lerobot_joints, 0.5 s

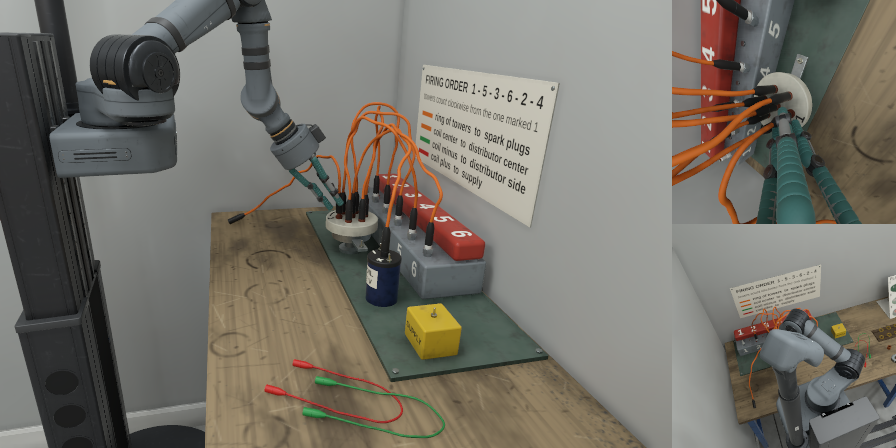R joints 71 -112 51 123 61 -36 31, 512 39 147, 58 -4 -81, -47 -83 -30, 20. Torso joints 942. Base. Camera 174 -991 515, 29 88 -37, 95 -31 3
{"j1.pos": 71.0, "j2.pos": -111.9, "j3.pos": 50.7, "j4.pos": 123.0, "j5.pos": 61.4, "j6.pos": -36.2, "j7.pos": 31.1, "grip.pos": 16, "t1.pos": 941.8, "forward.pos": 0.0, "left.pos": 0.0, "turn_left.pos": 0.0}

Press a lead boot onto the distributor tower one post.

{"j1.pos": 70.7, "j2.pos": -110.8, "j3.pos": 54.6, "j4.pos": 119.9, "j5.pos": 59.5, "j6.pos": -36.1, "j7.pos": 32.3, "grip.pos": 8, "t1.pos": 941.0, "forward.pos": 0.0, "left.pos": 0.1, "turn_left.pos": 0.0}
